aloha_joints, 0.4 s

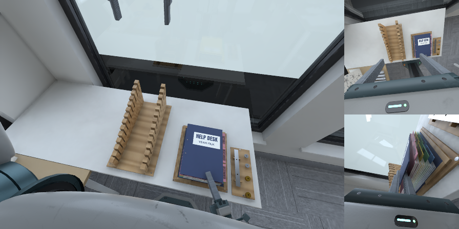R joints -41 2 -3 101 139 -36 120, 322 -123 75, 90 43 -2, 1 -7 -100, 12. L joints 132 35 -104 98 125 -97 61, 538 183 657, 0 0 -100, 0 -100 0, 128. Torso joints 872. Base. Head 12 54. Camera 123 15 819, 57 12 -81, 20 -98 0
[2.298, 0.611, -1.810, 1.710, 2.177, -1.687, 1.064, 1.00, -0.717, 0.031, -0.045, 1.769, 2.429, -0.625, 2.101, 0.10, 0.872, 0.000, 0.000, 0.000, 0.202, 0.951]

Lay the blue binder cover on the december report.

[2.299, 0.611, -1.809, 1.712, 2.178, -1.687, 1.066, 1.00, -0.761, 0.044, -0.021, 1.789, 2.438, -0.647, 2.095, 0.11, 0.872, 0.000, 0.000, 0.000, 0.202, 0.951]
